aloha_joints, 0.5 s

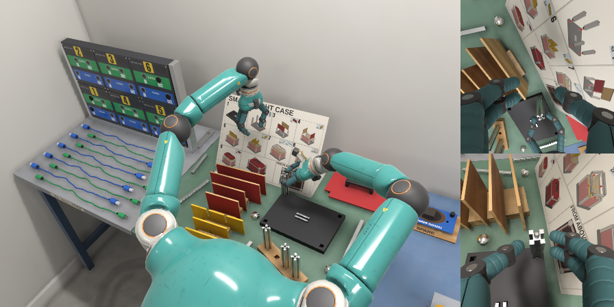R joints 128 46 -103 87 139 -29 46, 572 99 120, 10 71 -69, 99 -10 4, 32, tips 0 -25 145, 12 24 147, -12 24 147. L joints 128 58 -78 56 -79 106 0, 630 256 250, 0 0 -100, 88 -47 0, 45, tips 0 32 145, 12 -30 146, -12 -30 146. Torso joints 387. Base. Camera -337 -371 1124, 60 47 -65, 52 -84 -12
[2.235, 1.006, -1.363, 0.969, -1.373, 1.844, -0.009, 0.35, 0.000, 0.032, 0.145, 0.012, -0.030, 0.146, -0.012, -0.030, 0.146, 2.228, 0.803, -1.798, 1.517, 2.426, -0.505, 0.797, 0.26, 0.000, -0.025, 0.145, 0.012, 0.024, 0.147, -0.012, 0.024, 0.147, 0.387, 0.000, 0.000, 0.000]

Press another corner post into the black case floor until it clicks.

[2.230, 1.005, -1.364, 0.970, -1.373, 1.842, -0.009, 0.36, 0.000, 0.032, 0.145, 0.012, -0.030, 0.146, -0.012, -0.030, 0.146, 2.270, 0.861, -1.734, 1.558, 2.444, -0.717, 0.674, 0.26, 0.000, -0.025, 0.146, 0.012, 0.024, 0.146, -0.012, 0.024, 0.146, 0.388, 0.000, 0.000, 0.000]
